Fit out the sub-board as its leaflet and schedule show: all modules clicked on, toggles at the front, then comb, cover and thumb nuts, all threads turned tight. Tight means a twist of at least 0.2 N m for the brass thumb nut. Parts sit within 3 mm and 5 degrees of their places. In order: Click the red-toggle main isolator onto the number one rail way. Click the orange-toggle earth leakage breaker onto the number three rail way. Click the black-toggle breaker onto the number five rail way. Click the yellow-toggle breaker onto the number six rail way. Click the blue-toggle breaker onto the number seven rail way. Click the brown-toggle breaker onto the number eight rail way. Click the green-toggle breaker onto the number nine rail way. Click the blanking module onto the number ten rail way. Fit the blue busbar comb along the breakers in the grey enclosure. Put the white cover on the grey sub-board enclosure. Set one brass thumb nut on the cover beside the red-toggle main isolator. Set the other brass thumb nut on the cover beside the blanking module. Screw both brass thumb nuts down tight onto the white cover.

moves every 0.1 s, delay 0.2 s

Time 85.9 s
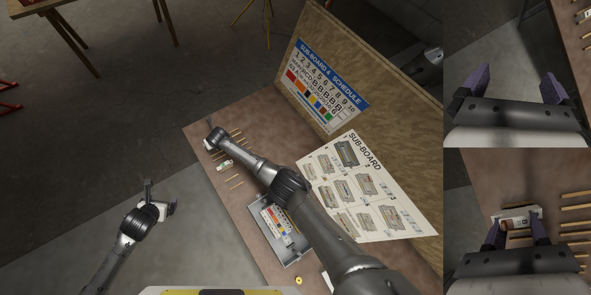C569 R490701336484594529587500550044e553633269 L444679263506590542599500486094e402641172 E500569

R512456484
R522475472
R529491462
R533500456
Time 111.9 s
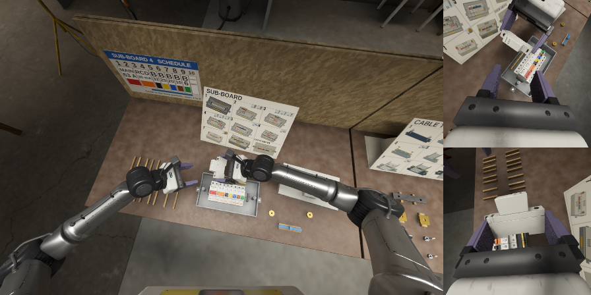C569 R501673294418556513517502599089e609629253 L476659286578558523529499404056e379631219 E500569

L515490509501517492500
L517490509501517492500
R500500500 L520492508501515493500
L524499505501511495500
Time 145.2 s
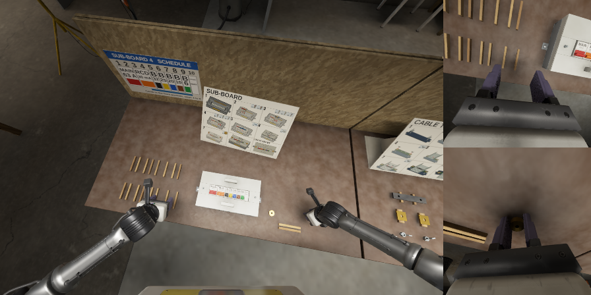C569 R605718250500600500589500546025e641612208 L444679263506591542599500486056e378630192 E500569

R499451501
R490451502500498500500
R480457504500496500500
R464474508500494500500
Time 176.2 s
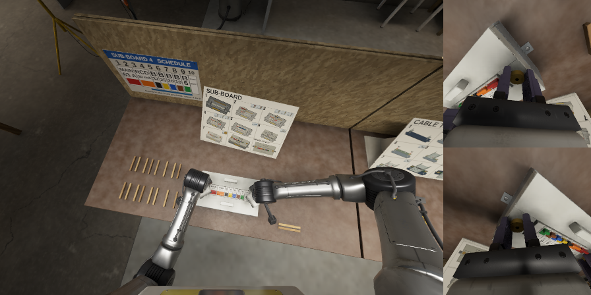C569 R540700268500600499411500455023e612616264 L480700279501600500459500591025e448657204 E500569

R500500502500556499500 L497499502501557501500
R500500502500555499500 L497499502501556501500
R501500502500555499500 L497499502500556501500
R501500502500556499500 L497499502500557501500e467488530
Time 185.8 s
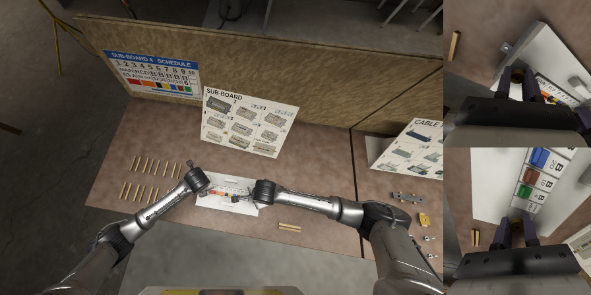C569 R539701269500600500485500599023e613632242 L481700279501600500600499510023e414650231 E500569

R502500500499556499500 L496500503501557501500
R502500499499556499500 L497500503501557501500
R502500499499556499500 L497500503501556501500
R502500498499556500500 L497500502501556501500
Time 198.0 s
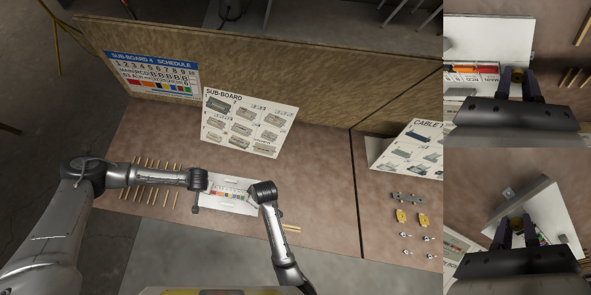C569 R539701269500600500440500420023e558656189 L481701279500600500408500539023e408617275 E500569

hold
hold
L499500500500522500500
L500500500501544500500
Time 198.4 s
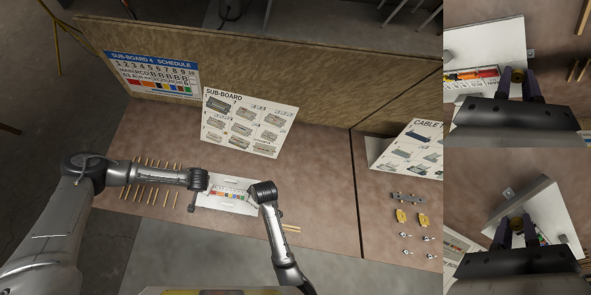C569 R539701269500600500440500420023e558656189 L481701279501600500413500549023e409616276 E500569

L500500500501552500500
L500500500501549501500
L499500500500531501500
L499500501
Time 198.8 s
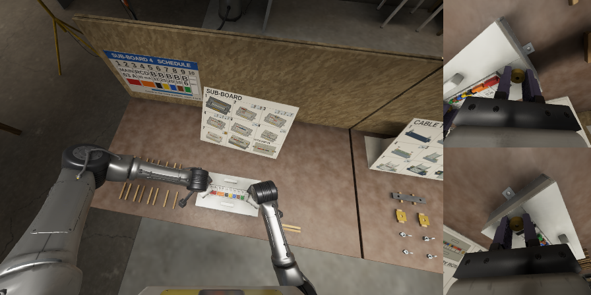C569 R539701269500600500440500420023e558656189 L481701279501600500448500585023e412611281 E500569

L499500501500502500500
hold
hold
L499500501500499500513
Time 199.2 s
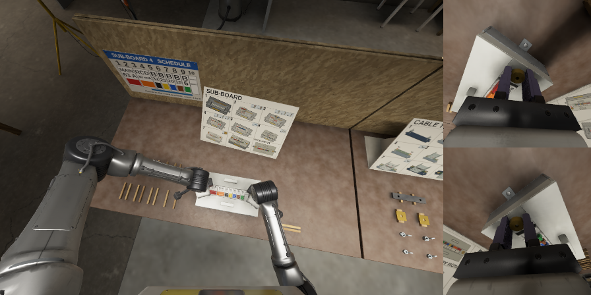C569 R539701269500600500440500420023e558656189 L481701279500600500473500596023e414608284 E500569

hold
hold
hold
hold
L500500500500500500500
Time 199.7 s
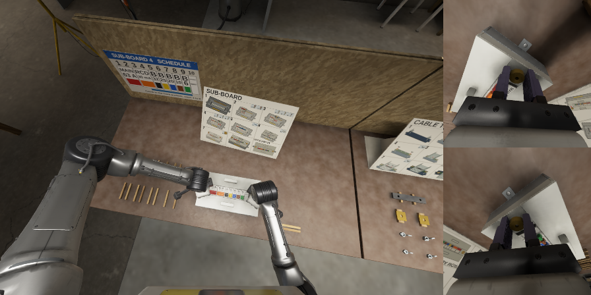C569 R539701269500600500440500420023e558656189 L481701279500600500473500596032e414608284 E500569

L500500500500488500500
L500500499500468500500
L499500499500453500500
L501500501500448500500
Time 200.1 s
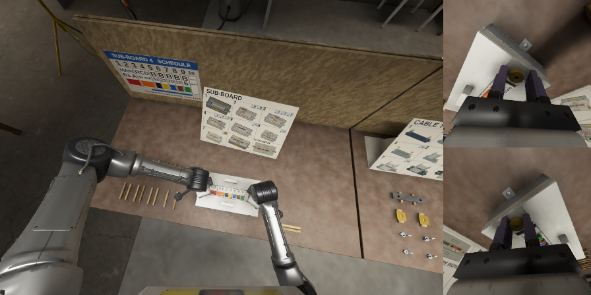C569 R539701269500600500440500420023e558656189 L481701279500600500460500592036e414608283 E500569

L499500500500447500500
L499500499500447500500
L499500499500448500500
L499501500500448500500
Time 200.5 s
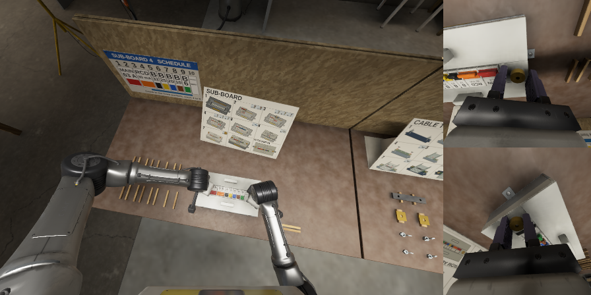C569 R539701269500600500440500420023e558656189 L481701279500600500408500538036e409616276 E500569

L499501500500448500500
L499500500500447500500
L499500499500447500500
L500500499500448500500
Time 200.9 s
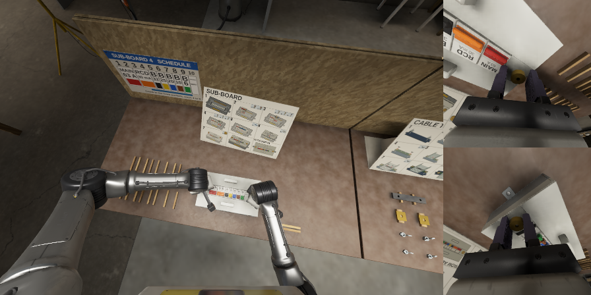C569 R539701269500600500440500420023e558656189 L481701279500600500408500462036e406624267 E500569

L500500499500448500500
L499500500500448500500
L499500500500448500500
L500500500500447500500
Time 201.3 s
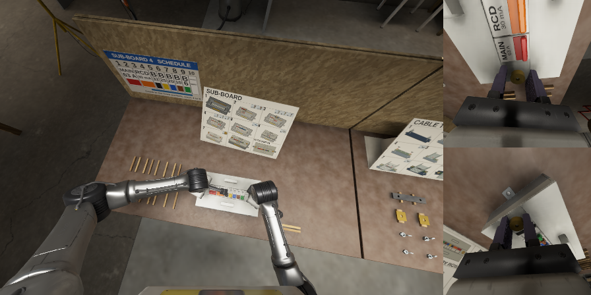C569 R539701269500600500440500420023e558656189 L481701279500600500462500408036e405632258 E500569

L500501499500459500500e503511485
L499501499500481500500
hold
hold
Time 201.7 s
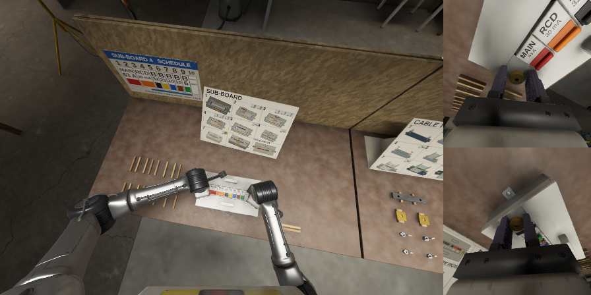C569 R539701269500600500440500420023e558656189 L481701279501600500526500404036e406638250 E500569

L500500500500500500480
hold
hold
hold
hold
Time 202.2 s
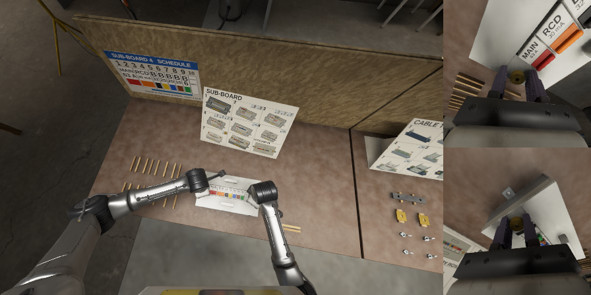C569 R539701269500600500440500420023e558656189 L481701279501600500527500404035e406638249 E500569

hold
hold
L499500500500500500492
L499500500501512500500
L499500500501533500500
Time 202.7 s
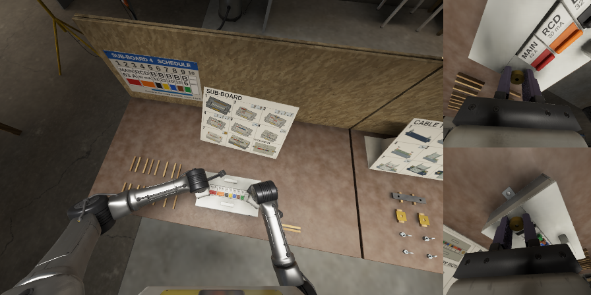C569 R539701269500600500440500420023e558656189 L481701279501600500527500404023e406638249 E500569

L499500500501547501500
L499500500501552501500
L499500501501552501500
L499500501500552500500
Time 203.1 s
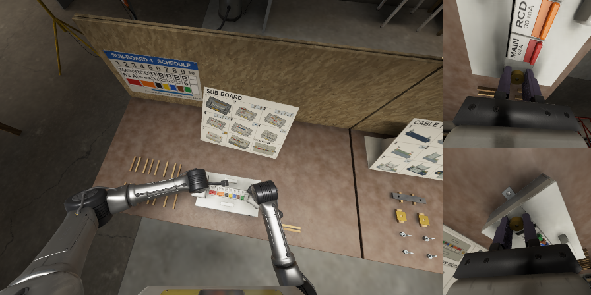C569 R539701269500600500440500420023e558656189 L481701279500600500477500403023e405634254 E500569

L499500501500553500500
L499500501501553500500
L499500501501540500500
L499500501501520500500
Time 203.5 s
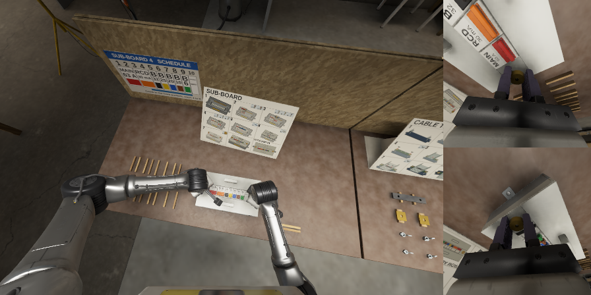C569 R539701269500600500440500420023e558656189 L481701279501600500414500448023e405627263 E500569

hold
hold
hold
hold
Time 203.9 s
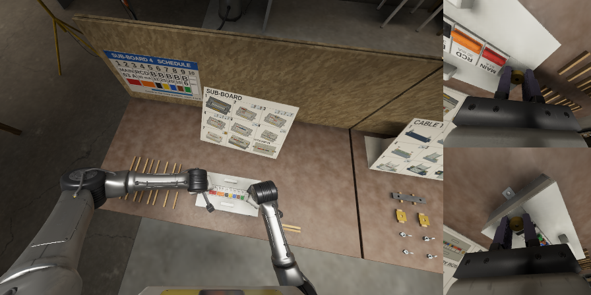C569 R539701269500600500440500420023e558656189 L481701279501600500404501474023e405624267 E500569

L499499501501518500500
L499499501501538500500
L499499501501546501500
L499499501501547501500
L500499501501547500500
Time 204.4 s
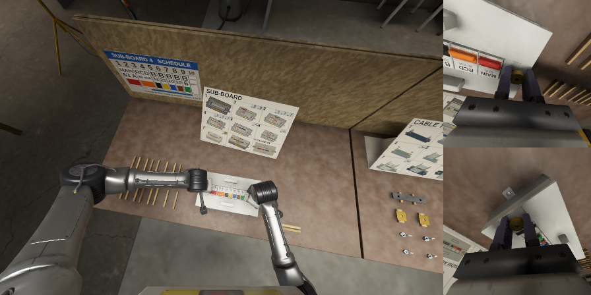C569 R539701269500600500440500420023e558656189 L480701279501600500400501509023e406621270 E500569

L500499501500547500500
L500499500500548500500
L499499500500548500500
L499499500500548500500
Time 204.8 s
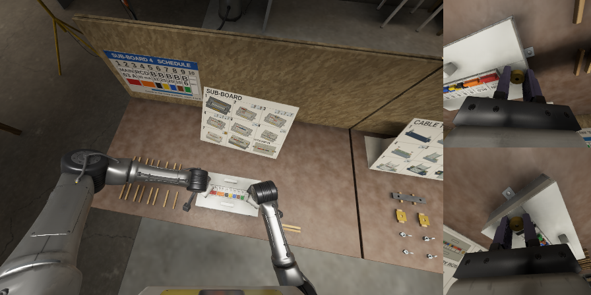C569 R539701269500600500440500420023e558656189 L481701279500600500429500570025e409614278 E500569

L499500500501544501500
L499500500501527501500
L499500500500511500500
hold
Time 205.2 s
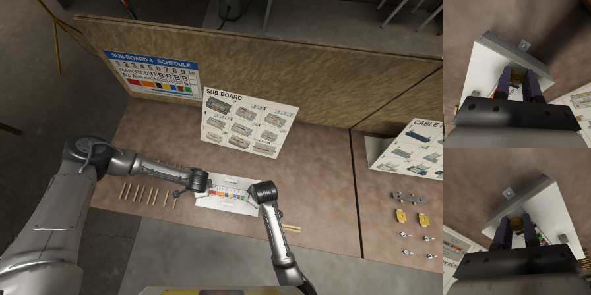C569 R539701269500600500440500420023e558656189 L480701279500600501486499599025e414607284 E500569

hold
hold
R499500500500501500511 L500499500500501500510
hold
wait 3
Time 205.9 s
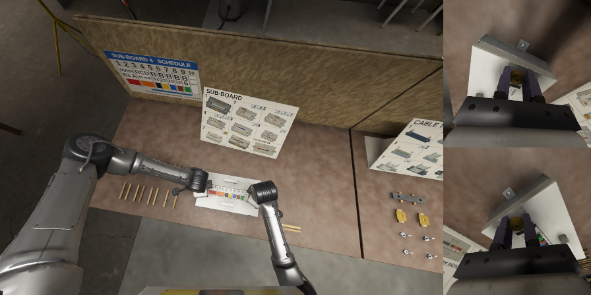C569 R539701269500600500440500420023e558656189 L480701279500600500490500599024e415606285 E500569

hold
R500494500 L500494500
R500483500 L500483500
R503471500 L496471501
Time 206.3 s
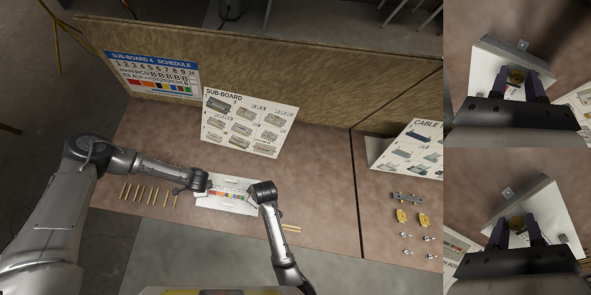C569 R539701269500600500439500421034e558656189 L480701279500600500490500600034e415606285 E500569

R510461499e506501503 L490462502
R519459497e512501503 L481460503
R528464495e516500502 L473464505
R529473494 L470473505
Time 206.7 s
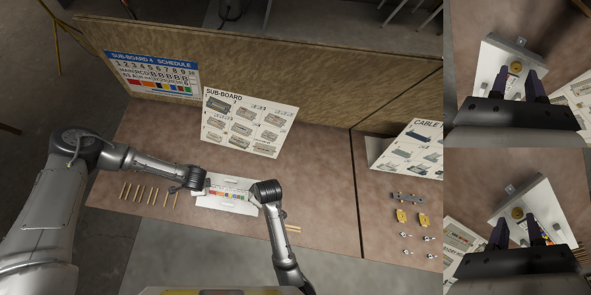C569 R541689268500600500439500421034e558656189 L478689279501600501490499600034e410598287 E500569

R525482496 L475482504
R516490497 L485490502
R507496499 L494496501
L498499500
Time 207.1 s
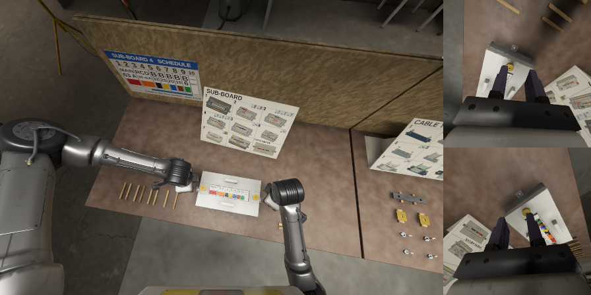C569 R552677266500600500439500421034e564656189 L467677281501600501490499600034e398587285 E500569

R500500500
hold
hold
hold
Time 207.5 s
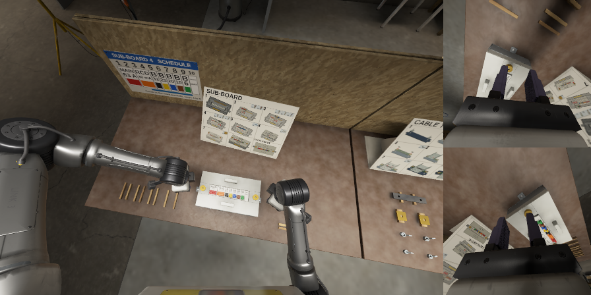C569 R554676266500600500439500421034e565656189 L466676281501600501490500600034e396586284 E500569

hold
hold
hold
hold
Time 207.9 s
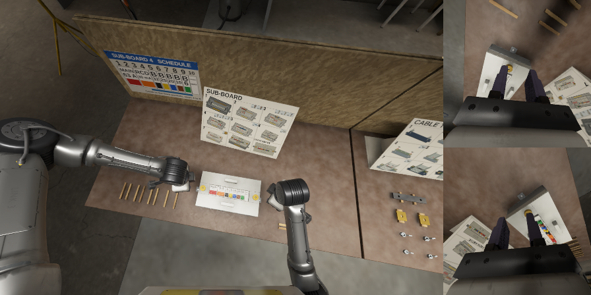C569 R554676266500600500439500421034e565656189 L466676281500600500490500600034e396586284 E500569

hold
hold
hold
hold
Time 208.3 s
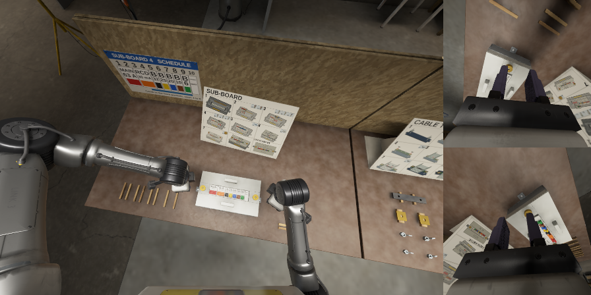C569 R554676266500600500439500421034e565656189 L466676281500600500490500600034e396586284 E500569

done
